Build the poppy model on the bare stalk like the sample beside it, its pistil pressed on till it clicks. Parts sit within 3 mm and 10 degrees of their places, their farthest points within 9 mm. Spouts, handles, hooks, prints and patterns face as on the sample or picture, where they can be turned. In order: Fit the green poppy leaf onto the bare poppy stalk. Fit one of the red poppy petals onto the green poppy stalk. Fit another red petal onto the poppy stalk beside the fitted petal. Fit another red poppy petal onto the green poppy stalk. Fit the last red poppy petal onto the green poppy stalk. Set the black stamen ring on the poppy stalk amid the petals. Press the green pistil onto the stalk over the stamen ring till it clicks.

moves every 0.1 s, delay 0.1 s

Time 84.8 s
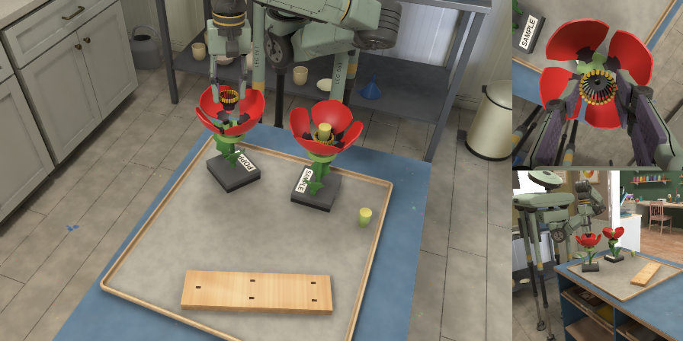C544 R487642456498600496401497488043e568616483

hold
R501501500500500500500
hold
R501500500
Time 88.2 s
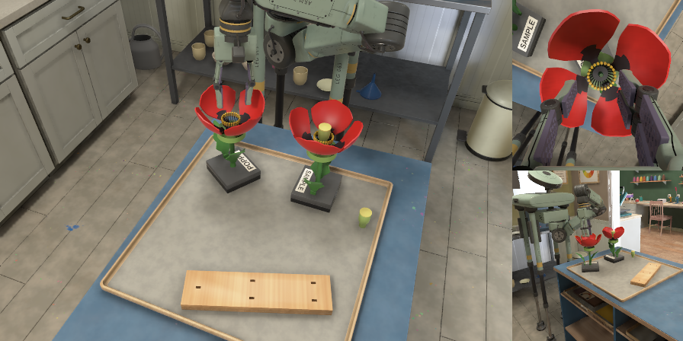C544 R492640460493598480401491492049e577617489

R528487518482507503500
R533495520484508499500
R538500522487508496500e535515533
R547504523492508492500e537512544
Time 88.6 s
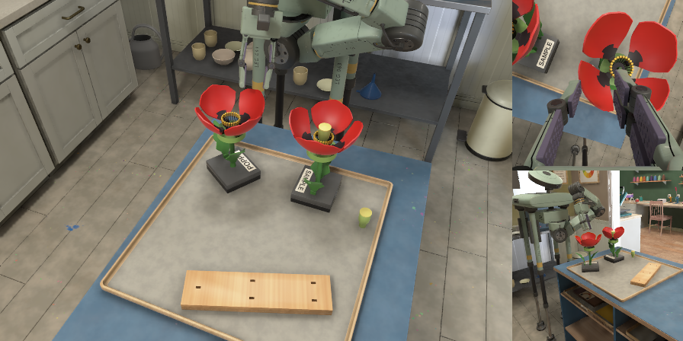C544 R505636468488590458401489505040e592623501

R553507521496509490500e537510556
R557509516498509488500e534508566
R558510510499509488500e528508571
R558509503499509487500e521507570
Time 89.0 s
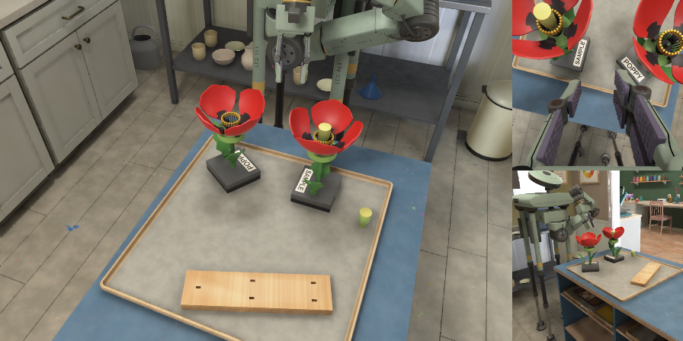C544 R528640475496589454402505517040e607627526

R559510496500509488500e514509564
R556510487500508489500e508509551
R555510480500508490500e505511536
R552509473500509490500e505515515
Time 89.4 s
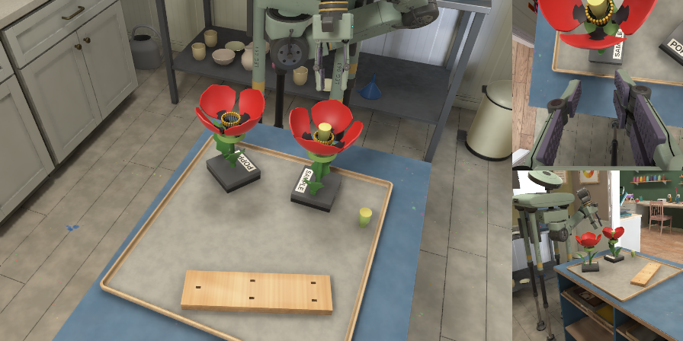C544 R552644470504588453406520529040e611632548

R547509467500510492500e504512507
R542509460500510493500e502505501
R539508455499510494500e501503491
R531509451499510494500
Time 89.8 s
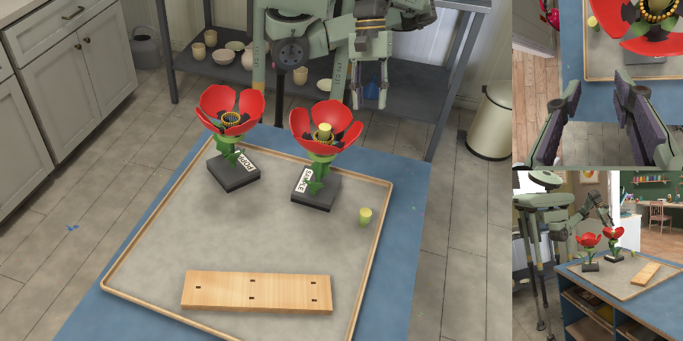C544 R570647455506588453414529542040e613635549

R525510448499511496500
R515513453501513502500
R507516459504514508500
R500520465505514511500
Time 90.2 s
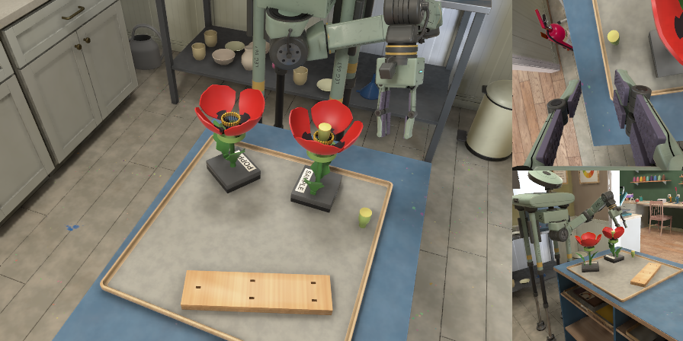C544 R577652436496589455422525558040e613641536

R495524468505515512500
R491528474504515512500
R489529478504515512500
R487531480503514512500
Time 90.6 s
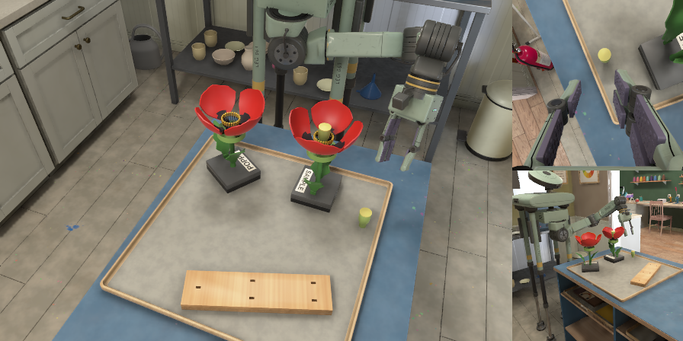C544 R574663425471589465434508575040e612651523

R485533481503513511500
R485534484501508507500
R485531487
R491519493
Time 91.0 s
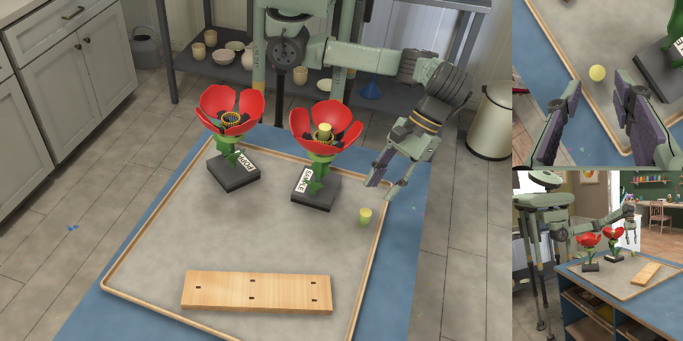C544 R569676419458586472443499582040e610660517

hold
hold
hold
R495508497
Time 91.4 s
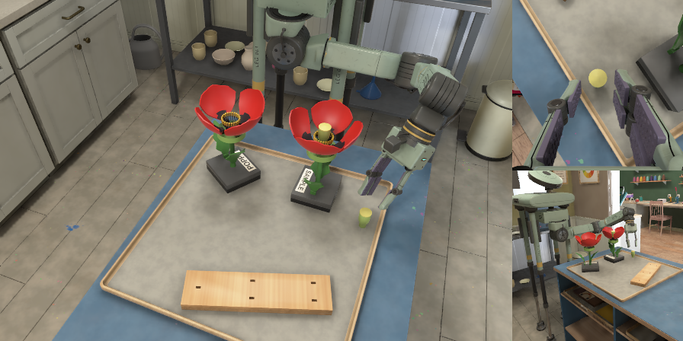C544 R568679418458586472443500582040e610663516

R491516494
R490519493
R492516494500499499500
R494511496
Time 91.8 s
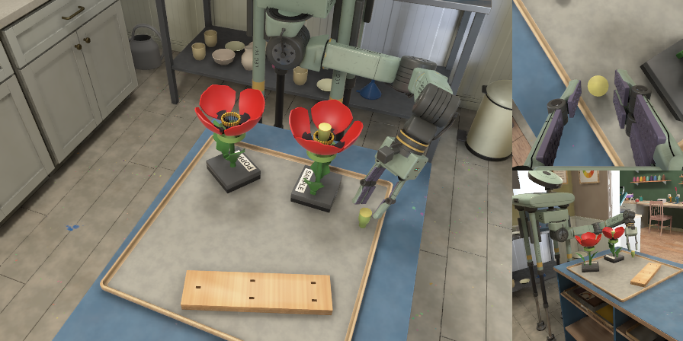C544 R564685415458586472443500582040e609665515

R496507498500500500500
R499503499
hold
hold
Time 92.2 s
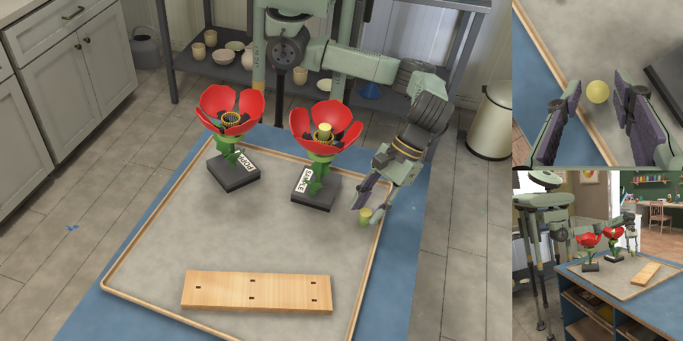C544 R563687415459587472443500582040e609667514

R500500500500500500469
hold
hold
hold
hold
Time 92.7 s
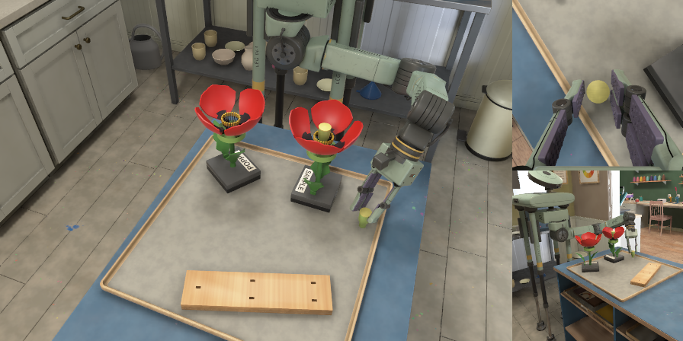C544 R563687415459587472443500582026e609667514

hold
hold
hold
hold
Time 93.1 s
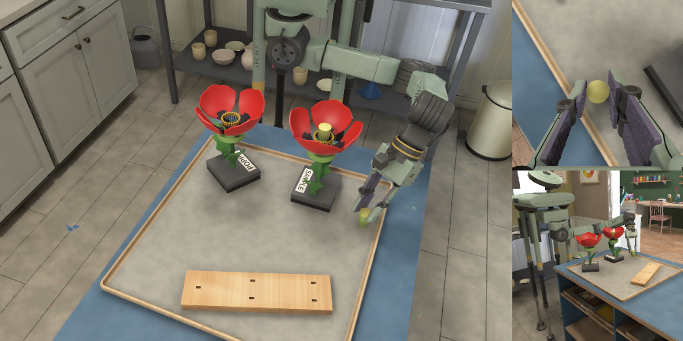C544 R563687415459587472443500582025e609667514

hold
R500480500
R500460500
R499445501
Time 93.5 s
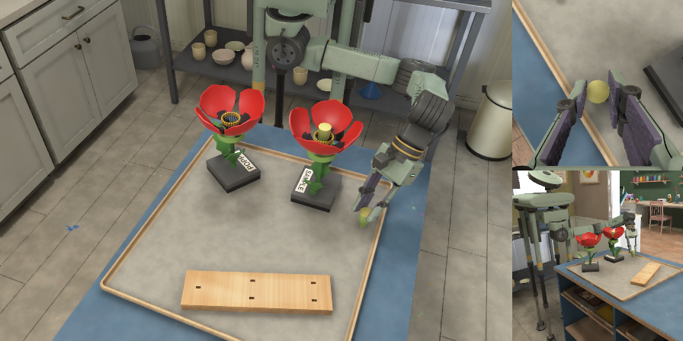C544 R563685414459587472443500582025e609665513

R498444501
R497444501
R496444501
R495446502498498497500
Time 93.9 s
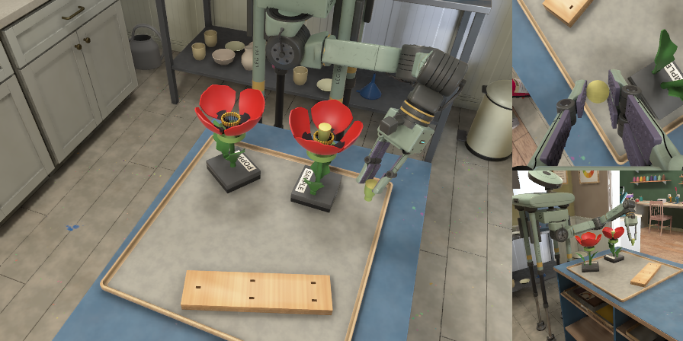C544 R562659415459587472443500582025e606648509

R494446503496496494500
R491450505493494491500
R487454507491492488500
R479464512490490487500
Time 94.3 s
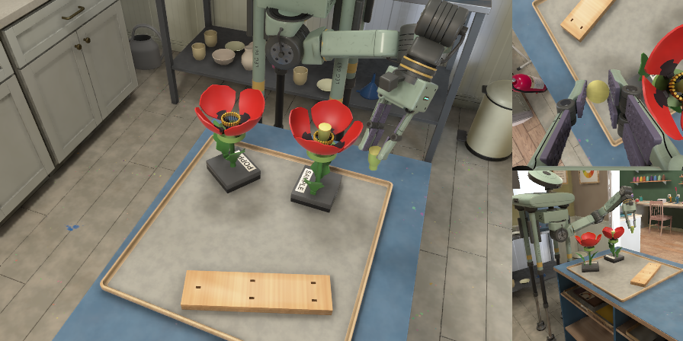C544 R559638416469588463438511578025e603633510

R471473516490490488500
R462484521492493492500
R456491524494496496500
R452495526497499501500e496497495
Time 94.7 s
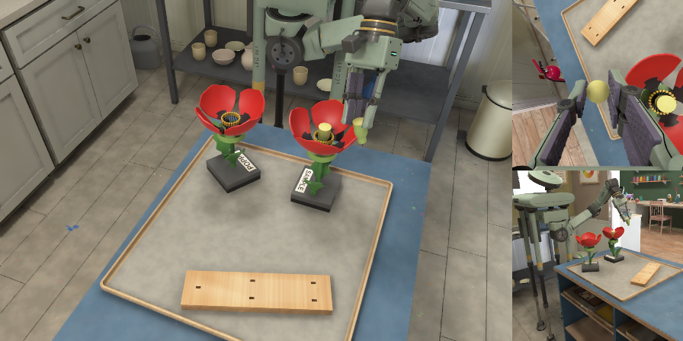C544 R549628423487586450433529568025e601624515

R450495527500501504500e495505484
R450496527501503506500e493503483
R450495527501503506500
R449494528501503506500e488496483
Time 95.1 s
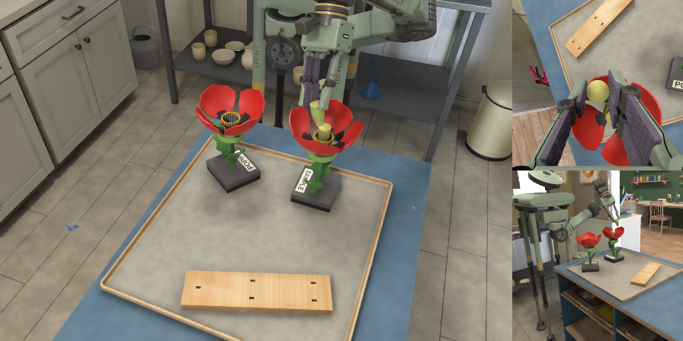C544 R529626434484584448432529567025e599623512

R450495527502503506500e486501475
R451496526503503506500e484497477
R450497527503503506500e483490483
R451502527504504506500
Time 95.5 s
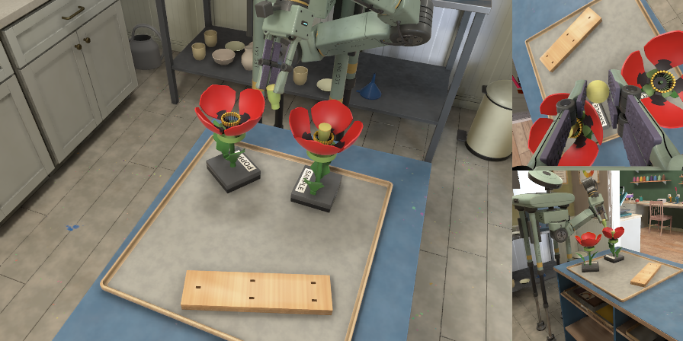C544 R506624446475583451432521571025e592620503

R455511525506505506500
R467527518510507507500
R480539511513508507500
R491542505510506505500
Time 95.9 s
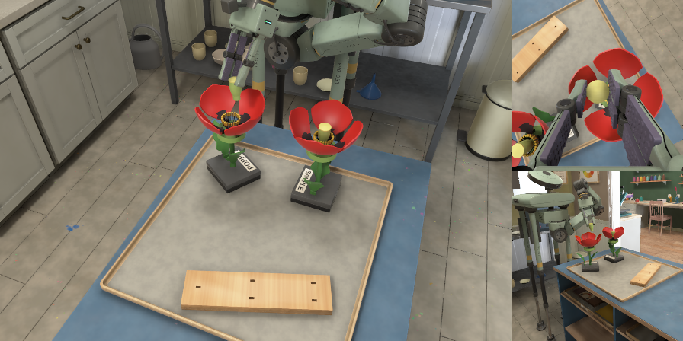C544 R489631456464585462437507577025e589624496

R496536502505504503500
R499523502
R501508500501500500500
R501501500
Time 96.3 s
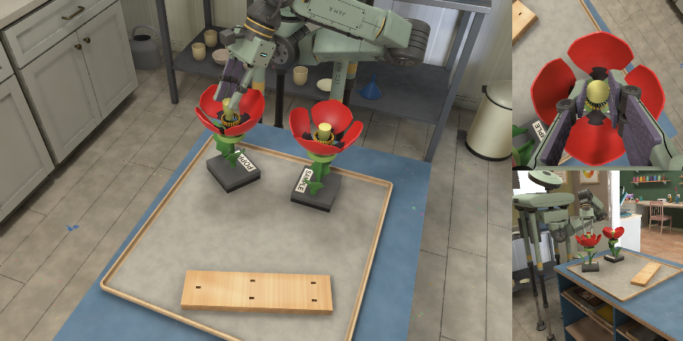C544 R487643457459586470440500580025e591630494

hold
hold
R501499501
R502500502
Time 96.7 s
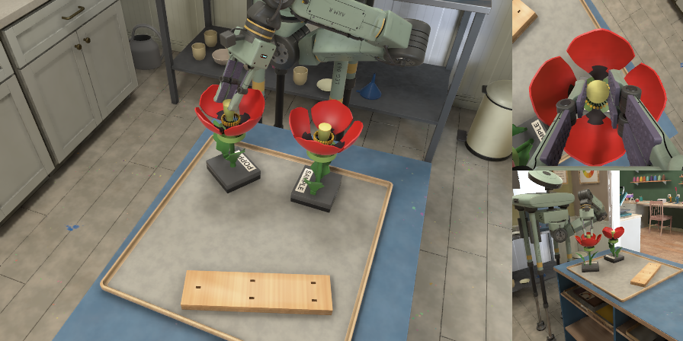C544 R488643457460587471440499580025e591630494

R502503502
R501506500
R501507500
R500507500
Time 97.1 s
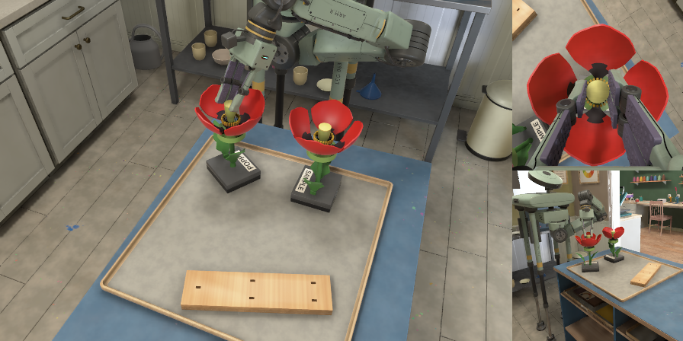C544 R488645457460587470440499580025e592631495

R500507500
R500507500501501499500
R500504500
hold
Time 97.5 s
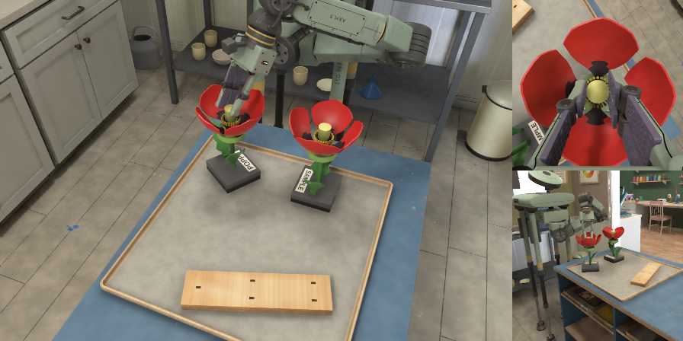C544 R488647457460587471440499580025e592632495

R500501500
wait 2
R499505499
R498509499
R498512498
R497514498
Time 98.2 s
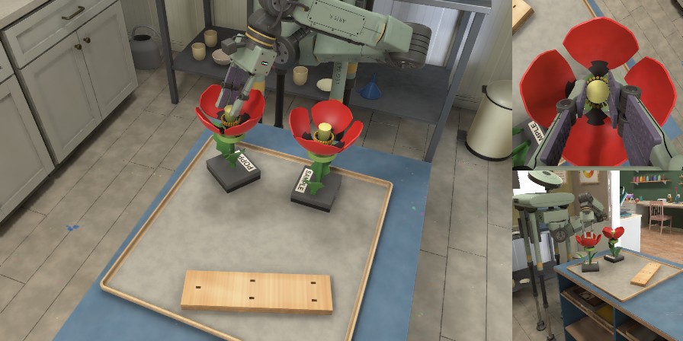C544 R488648457460587470440500580025e592633495

R497516497
R497518497
R497519497
R497520497
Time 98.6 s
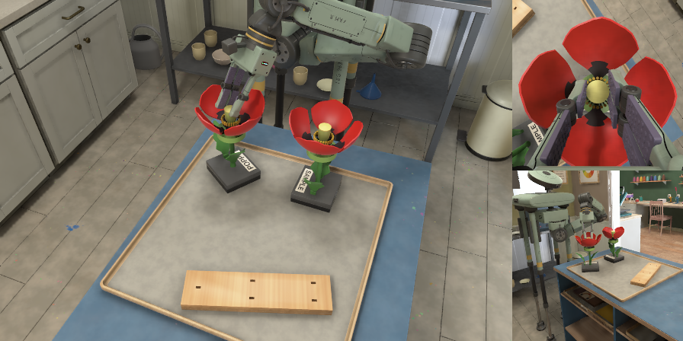C544 R488648457459586470440500580025e593633495

hold
hold
hold
R499508499
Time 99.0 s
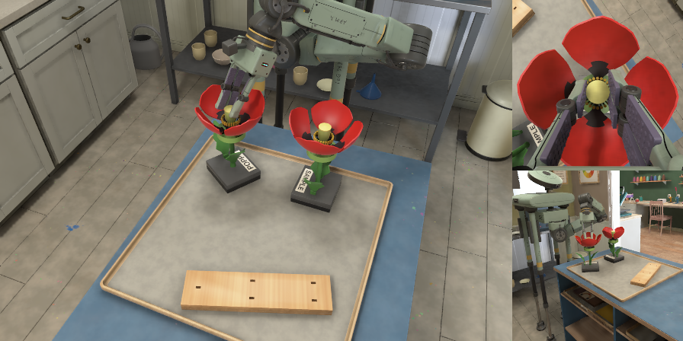C544 R488648457459586470440500580025e593634495

R500498500
R501496501
hold
hold
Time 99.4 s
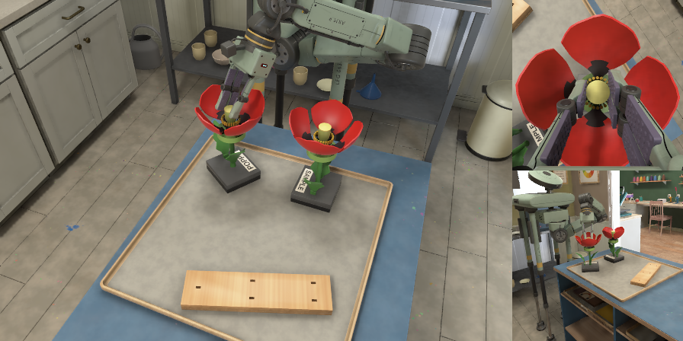C544 R488649457460587471440499580024e592633495

R500498500500500500511
R500499500
hold
R500502500
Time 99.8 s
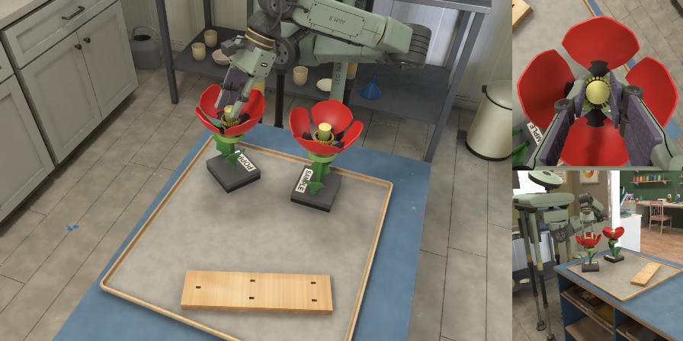C544 R488648457460587471440499580031e592633495

hold
hold
hold
R506486505499500499500
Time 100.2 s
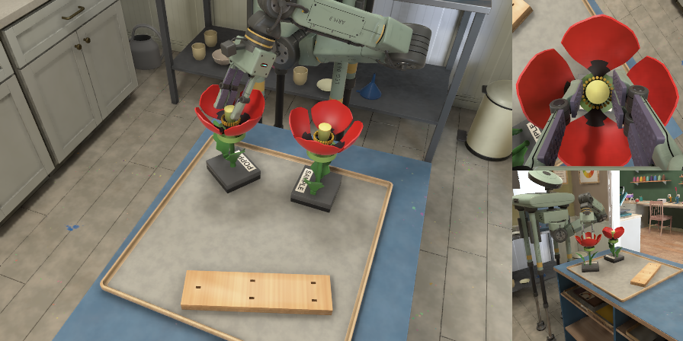C544 R488649457460587471440499580036e592633495

R512472510497499499500
R513467514492495497500
R510471516488493496540
R507470523488493496540
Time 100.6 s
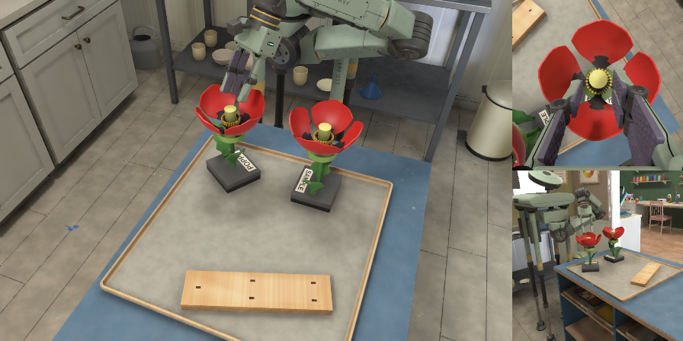C544 R492638462464586463437507577036e593628499

R506467530492495497540e497482510
R505466532496498499540e492491497
R504470528500500500538e493493496
R503482517e496494499
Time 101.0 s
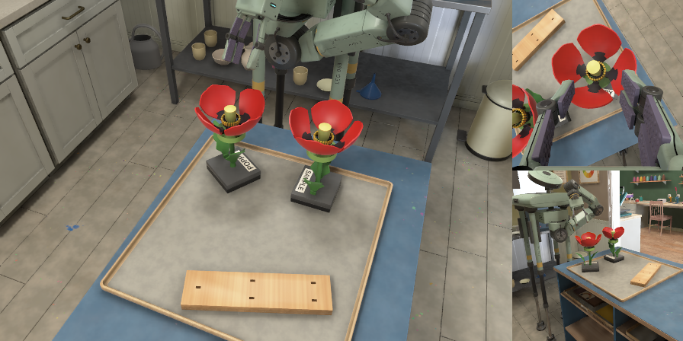C544 R495625473469582452433517572060e593620504

R501493507
hold
hold
hold
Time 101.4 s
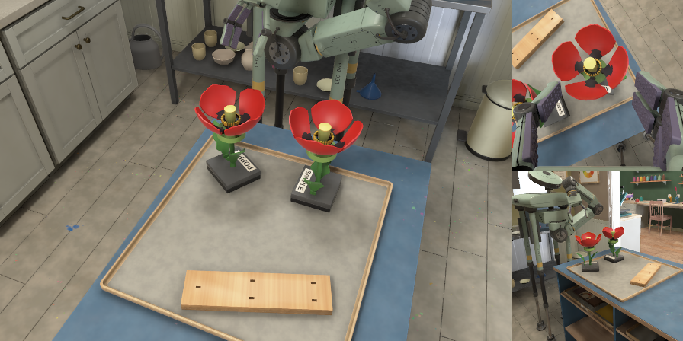C544 R495622476469582453433516573085e591618503

hold
hold
hold
hold
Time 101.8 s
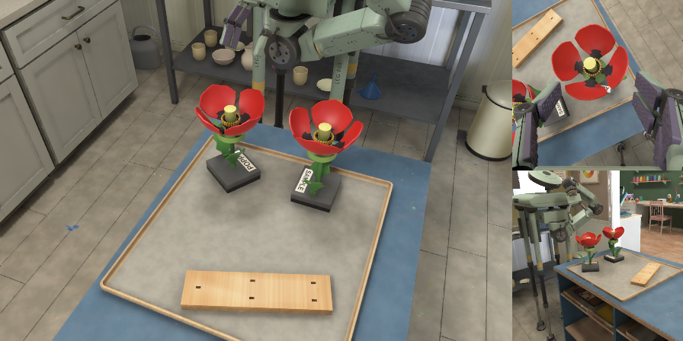C544 R495622476469583453433516573085e591618503

hold
hold
hold
hold
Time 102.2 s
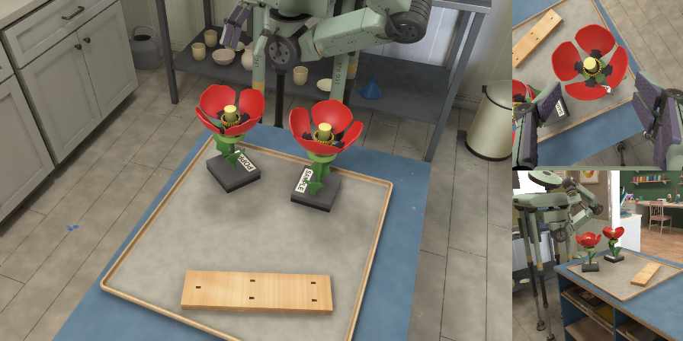C544 R495622476469583453433516573085e591618503

done
